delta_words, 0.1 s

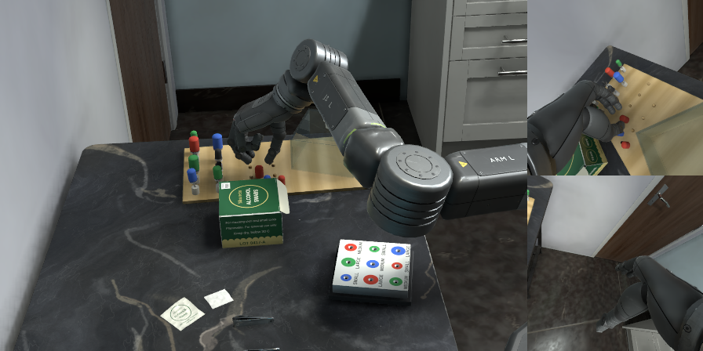R 252 559 1540, 0 100 0, -88 0 47, 96, tips 15 -12 123, 21 106 124, 4 106 125, -13 107 122, -28 104 102. L -48 745 1210, -5 100 1, 96 5 -28, 20, tips 15 -29 124, 24 -65 125, 6 -65 125, -10 -40 66, -21 -39 60. Camera 796, -3 55 84, 100 5 0

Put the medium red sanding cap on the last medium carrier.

R right 0 tipaway 0 L left 1 down 7 near 1 open 1t500500500i500500500m500500500r500500500l500500500
